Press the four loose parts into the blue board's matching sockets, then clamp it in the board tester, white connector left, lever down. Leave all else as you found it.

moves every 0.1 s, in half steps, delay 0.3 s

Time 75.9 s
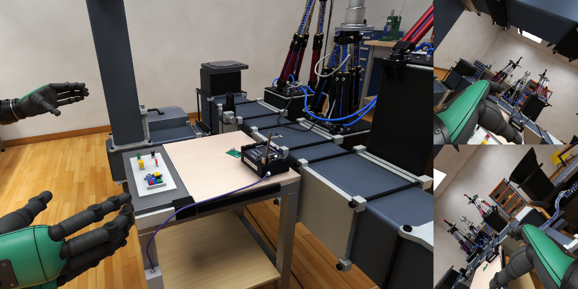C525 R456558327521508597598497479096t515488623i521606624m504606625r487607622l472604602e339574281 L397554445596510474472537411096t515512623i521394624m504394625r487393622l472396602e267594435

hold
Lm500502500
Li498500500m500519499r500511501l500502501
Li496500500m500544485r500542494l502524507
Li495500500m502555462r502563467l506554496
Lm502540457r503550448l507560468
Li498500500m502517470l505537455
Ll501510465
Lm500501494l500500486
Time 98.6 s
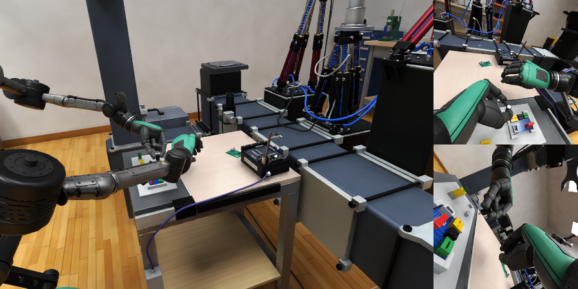C525 R478606453535568565472442576003t515538624i521556625m504556625r488556622l472559610e430559336 L453602446526564428408493461001t515465624i516443625m507455563r490458556l478458551e338568496

L501512496
L500504500
hold
hold
hold
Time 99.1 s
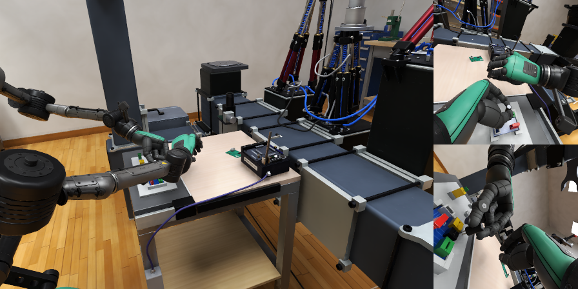C525 R478606453535568565472442576003t515538624i521556625m504556625r488556622l472559610e430559336 L456606439526564428409491460001t515465624i516443625m507455563r490458556l478458551e340572493

hold
L494502501
L490502500
L491502498
L496502499
L500504500t502489496i501509497r500499499
L500506500
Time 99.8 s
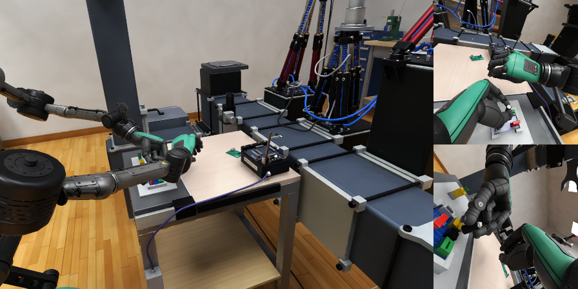C525 R478606453535568565472442576003t515538624i521556625m504556625r488556622l472559610e430559336 L454607439526564428409491460001t515465624i516443625m507455563r490458556l478458551e339572493

L498506499
hold
L498504499
L498504499
hold
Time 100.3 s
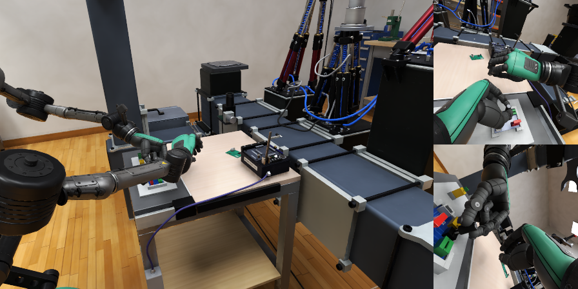C525 R478606453535568565472442576003t515538624i521556625m504556625r488556622l472559610e430559336 L454608439526564428409492460000t516464623i516443625m507455562r490457556l478458551e339572493

L497504500
hold
Lt500491498
hold
hold
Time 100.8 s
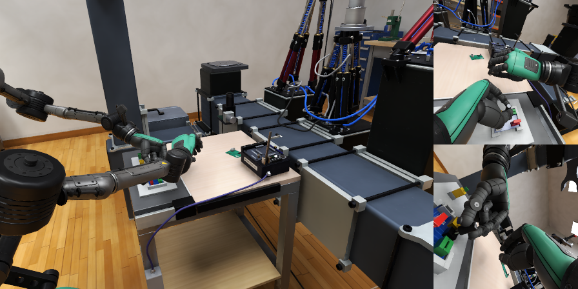C525 R478606453535568565472442576003t515538624i521556625m504556625r488556622l472559610e430559336 L454608439526564428409492460001t517464623i516442625m507455563r490457556l478458551e339572493

L497508497t501486495i503516494
L497510497t501484494i503517493
L497512497i503518493
L497514500i502518493
L497514500
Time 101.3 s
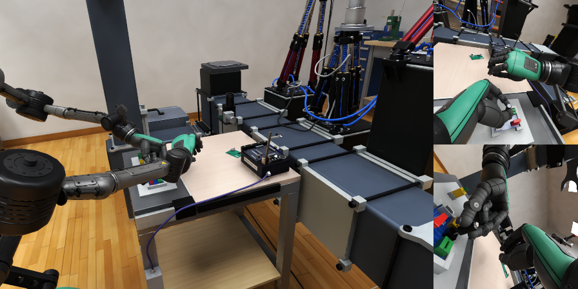C525 R478606453535568565472442576003t515538624i521556625m504556625r488556622l472559610e430559336 L454609439526564428409492460000t517464624i517442625m507455562r490457556l478458551e338572492

L497514500t500484494
L497518497502500501500
L497520497
L496522499
L496522499
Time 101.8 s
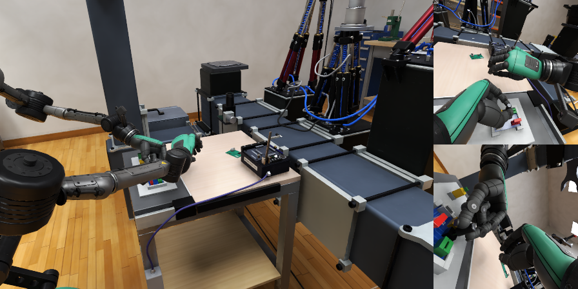C525 R478606453535568565472442576003t515538624i521556625m504556625r488556622l472559610e430559336 L454609439526564428409492460000t517463623i517442625m507455562r490457556l478458551e338572492

L496522499t498486495
hold
hold
L494516498t496487495
L494514498
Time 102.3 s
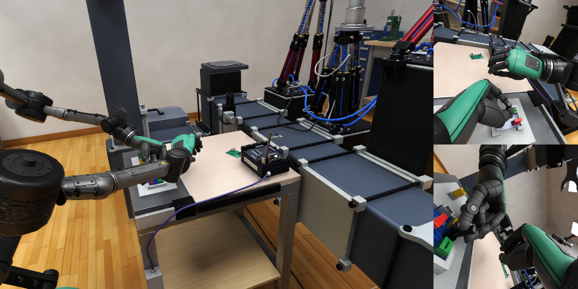C525 R478606453535568565472442576003t515538624i521556625m504556625r488556622l472559610e429559336 L454610439527564428409493460000t519462623i517441626m507455562r490457556l478458551e338573492

L494512498
L494510498
hold
L494510498
hold
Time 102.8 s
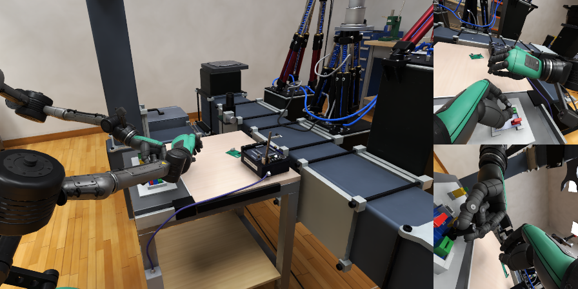C525 R478606453535568565472442576003t515538624i521556625m504556625r488556622l472559610e430559336 L454610439527564428409493460000t518462623i517441626m507455562r490457556l478458551e338573492

hold
hold
hold
hold
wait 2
L494512498
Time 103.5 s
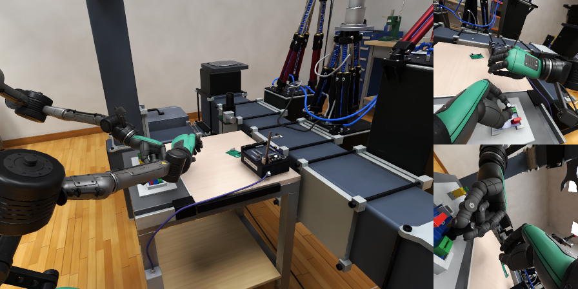C525 R478606453535568565472442576003t515538624i521556625m504556625r488556622l472559610e430559336 L453610439527564428409493460000t517463623i517442626m507455562r490457556l478458551e338573492

Lt497487496i502519492
L494514498
L494516498
L494518498t499484495
L496520499
L496520499
L496518499
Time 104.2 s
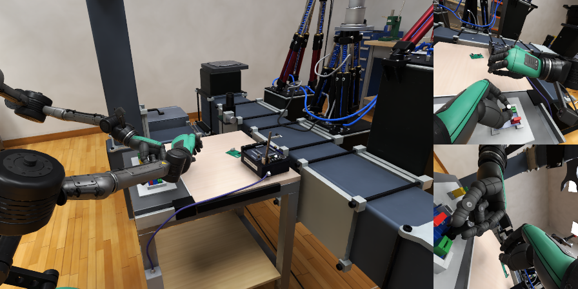C525 R478606453535568565472442576003t515538624i521556625m504556625r488556622l472559610e430559336 L453610438527564428409493460001t515465624i516443625m507455562r490457556l478458551e337573492

hold
hold
L496512499
L496508499
L497506500
L497504500t500487496i502513496
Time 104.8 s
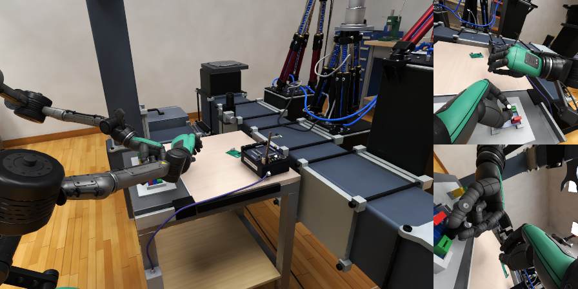C525 R478606453535568565472442576003t515538624i521556625m504556625r488556622l472559610e430559336 L453611438527564428409493460000t515465624i516443625m507455562r490457556l478458551e337573492

Lt500496499i501504499
L498504499t500501500i500500499
L498504499t500501500i500499500
Lt500502500i499499500
hold
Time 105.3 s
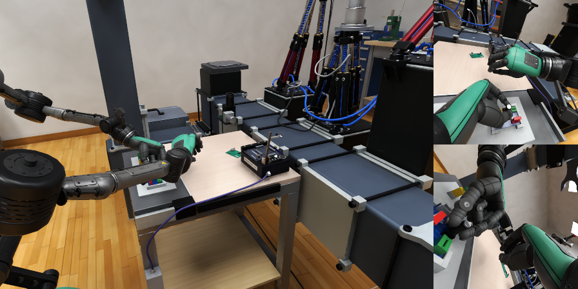C525 R478606453535568565472442576003t515538624i521556625m504556625r488556622l472559610e430559336 L453611438526564428409492460002t515465624i516442625m507455562r490457556l478458551e337573492

Li500500499
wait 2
L500498500
L500492500t500503500i499498500
L500476500
L496460505i500499500
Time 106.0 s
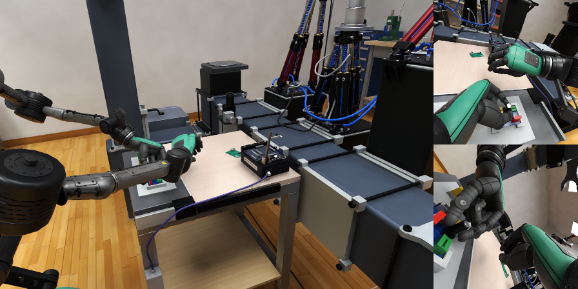C525 R478606453535568565472442576003t515538624i521556625m504556625r488556622l472559610e430559336 L453611438526565428409492460005t515467624i516440625m507455562r490457556l478458551e337573492

L484460526501500498500t500502500i500499500m500500502r500501502l500501501e484466528
L471472551503502497500i500499501m500503504r500502506l501503503
L460486571504504495500i499498501m500500505r500501504l500501504
L454496581504504495500i500499500m500500504r500501503l500501503
L451500587504504495500i500499500m499500507r500501505l500499504
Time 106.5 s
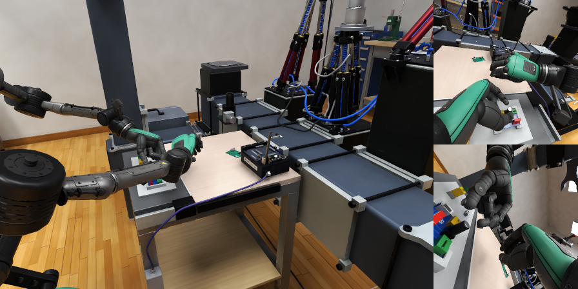C525 R478606453535568565472442576003t515538624i521556625m504556625r488556622l472559610e430559336 L450603443526565429409493460009t515471624i515437625m507456564r490459558l478460552e334567497

L451500587504504495500
L450502586504504495500m500500505r500500504
L451504584l500500501
L456504578501502498500
L461506566
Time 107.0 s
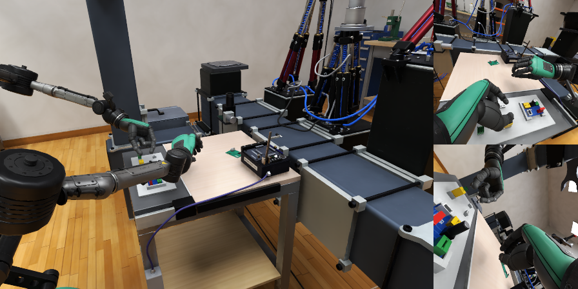C525 R478606453535568565472442576003t515538624i521556625m504556625r488556622l472559610e429559336 L438603463527567430407499463010t515471624i515435625m506457572r490460565l478460557e324552505

L469506550l501501501
L480502533
L492500516
Ll500500501
hold
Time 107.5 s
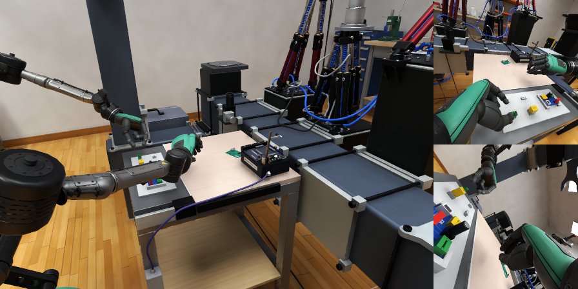C525 R478606453535568565472442576003t515538624i521556625m504556625r488556622l472559610e429559336 L428604482527567431407500464010t515471624i515435626m507457574r490460566l479461559e314541507

hold
hold
L504508485
L509518471
L508522468
L506520474
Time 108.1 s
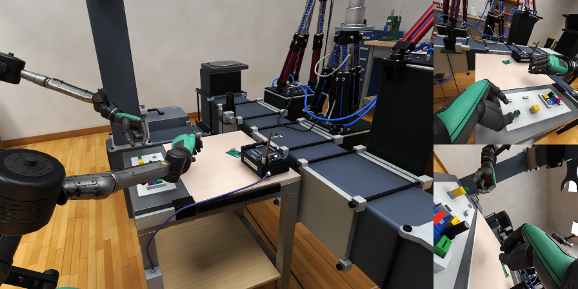C525 R478606453535568565472442576003t515538624i521556625m504556625r488556622l472559610e429559336 L428605481527567431407500464010t515471624i515435626m507457574r490460566l478461560e315542507

L505518481
L504516485
hold
L501502498
hold
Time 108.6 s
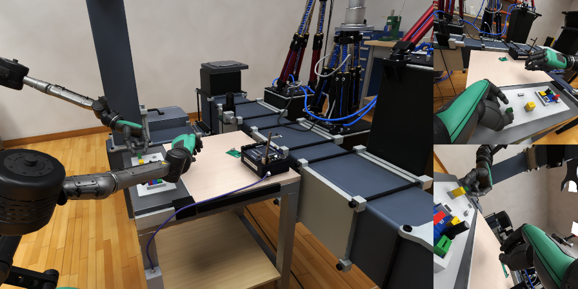C525 R478606453535568565472442576003t515538624i521556625m504556625r488556622l472559610e430559336 L430610475527567431407500464010t515471624i515435626m507457574r490460566l478461560e316546506

Lt500495500i500505500
hold
Li500506500
Lt501496500i501506500
Lt501496500i501506500
Lt500501500
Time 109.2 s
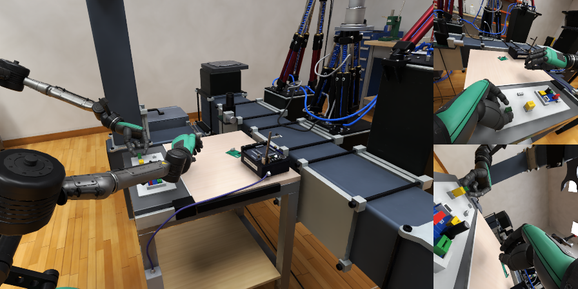C525 R478606453535568565472442576003t515538624i521556625m504556625r488556622l472559610e429559336 L430611475527567431407500464004t515467624i515439626m507457574r490460566l478461560e317547506

Lt500496499i501505498
Lt501491497i501508496m500500497r500500498l501500498
Lt501487496i501510496r500500497
Lm500500497r500500497l501500497
Lm500500497r500500497
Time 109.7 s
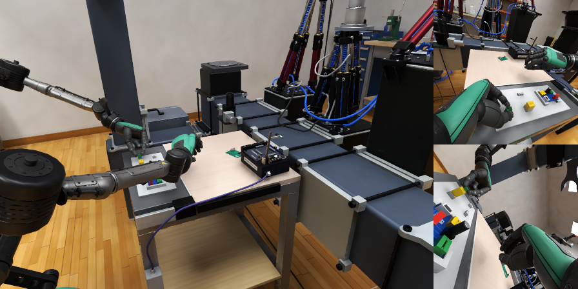C525 R478606453535568565472442576003t515538624i521556625m504556625r488556622l472559610e429559336 L430611475527567431407500464002t515467625i516444626m507457574r490460566l478461560e317547506

L500500500m500500497r500500497l501500498
Lm500500497r500500497l500500498
hold
Lm500500497r500499497l500500498
L500490500
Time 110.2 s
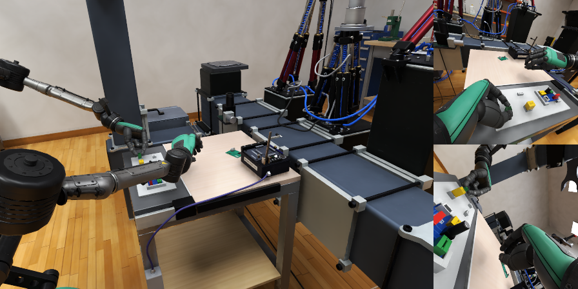C525 R478606453535568565472442576003t515538624i521556625m504556625r488556622l472559610e429559336 L430611475527567431407500464000t515465624i516444625m507456568r490460560l479460555e317547506

L500474500t502489496m500500497r500499498l500499498
L504456493
L511444481i502511496m500499498r500499498l500499498
L525452461
L541474435499498502500
L553494414m500500499r499498499l500499499
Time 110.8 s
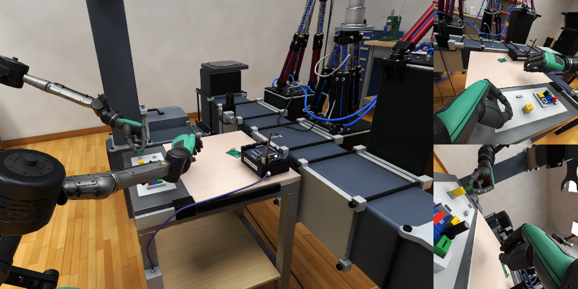C525 R478606453535568565472442576003t515538624i521556625m504556625r488556622l472559610e429559336 L430606474527567431407500464000t515465624i516444625m507456564r490459558l478460553e317544507

L558500408499498502500e555568483
L557500409500498503500
L558498411500496503500
L556500414
L549504421
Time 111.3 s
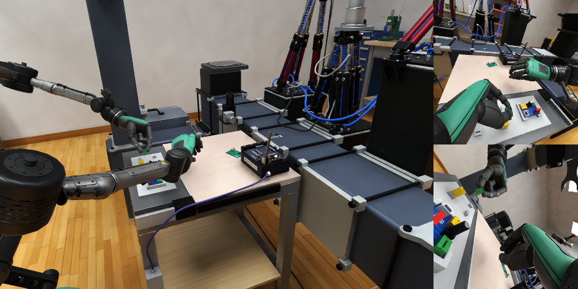C525 R478606453535568565472442576003t515538624i521556625m504556625r488556622l472559610e430559336 L443600455526567430407498463000t515465624i516444625m507455563r490457556l478458551e329555504

L537516440500498500500
L519530464
L507532485
L503522497
hold
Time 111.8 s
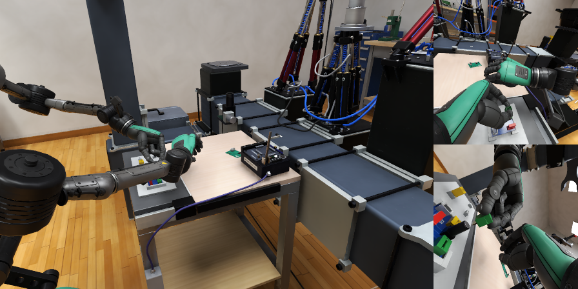C525 R478606453535568565472442576003t515538624i521556625m504556625r488556622l472559610e430559336 L455602435527567431408497461000t515465624i516444625m507455563r490457556l478458551e341570494

L500502500
hold
hold
hold
hold
L496500499
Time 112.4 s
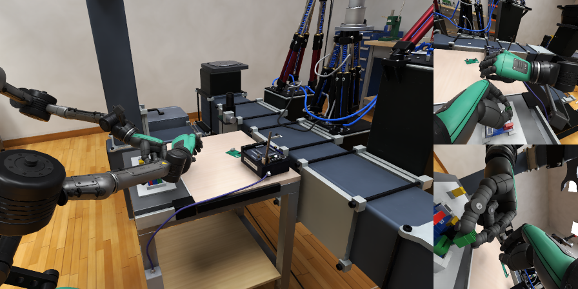C525 R478606453535568565472442576003t515538624i521556625m504556625r488556622l472559610e430559336 L456606434527567431408497461000t515465624i516444625m507455563r490457556l478458551e342572492

L493500496501500498500
L494502498
hold
L500504500
L500506500
L498506499
hold
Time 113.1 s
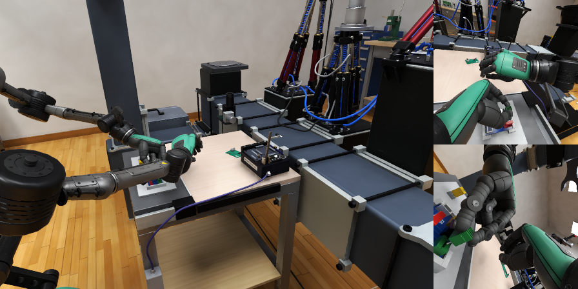C525 R478606453535568565472442576003t515538624i521556625m504556625r488556622l472559610e430559336 L455607434528567431408498461000t515465624i516444625m507455563r490457556l478458551e341572492

L496504499
hold
L498504499
L498504499
hold
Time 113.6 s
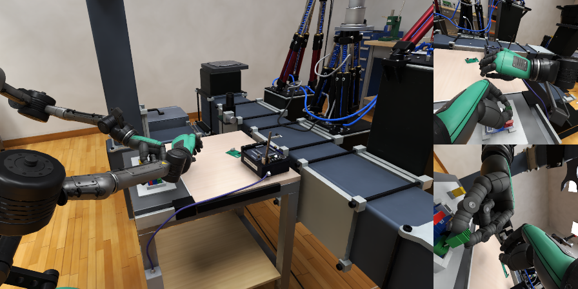C525 R478606453535568565472442576003t515538624i521556625m504556625r488556622l472559610e430559336 L455608434528567431408498461000t515465624i516444625m507455563r490457556l478458551e340572492

hold
L498506499t503487496i502513495
L498510499t503483494i502516493
L497512500t503482494i503517493
L496512499
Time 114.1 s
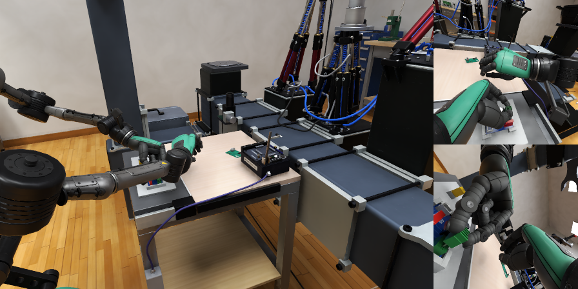C525 R478606453535568565472442576003t515538624i521556625m504556625r488556622l472559610e430559336 L454608434528567431408498461000t515465624i516444625m507455563r490457556l478458551e340573492

L496514499
L497516497
L497518497
L497520497
L497520497
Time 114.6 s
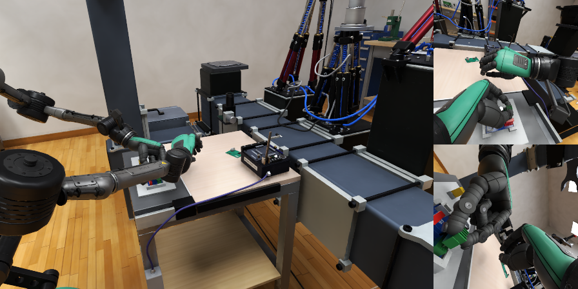C525 R478606453535568565472442576003t515538624i521556625m504556625r488556622l472559610e430559336 L454609434528566431408499461000t517464624i519444625m507455563r490457556l478458551e340573492

L497522497
hold
hold
hold
L498510496
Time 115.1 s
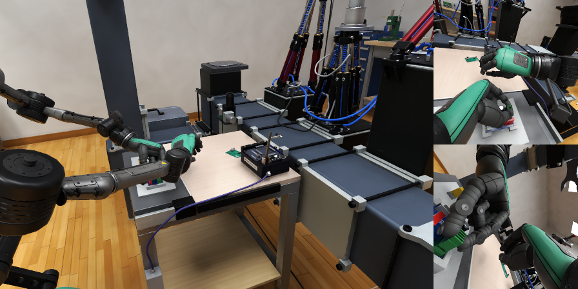C525 R478606453535568565472442576003t515538624i521556625m504556625r488556622l472559610e430559336 L454610434528566431408499461000t517464624i519444625m507455563r490457556l478458551e340573491

L498508496
L498504496
L497502497t501487496i501514495
Lt501496499i500505499
Lt501500500i500499500
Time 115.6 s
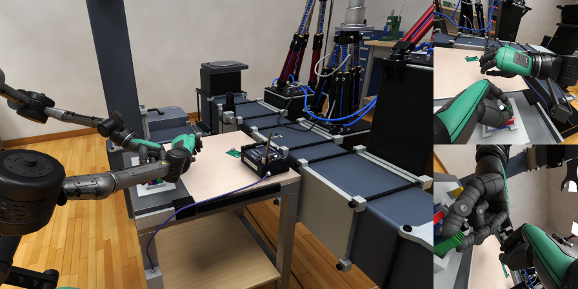C525 R478606453535568565472442576003t515538624i521556625m504556625r488556622l472559610e430559336 L454610434528567431408498461000t517464624i519444625m507455563r490457556l478458551e340573491

L500502497t500501500
Lt500502500i500499500
Lt500502500i500499500
Lt500502500i500499499
Lt500502500
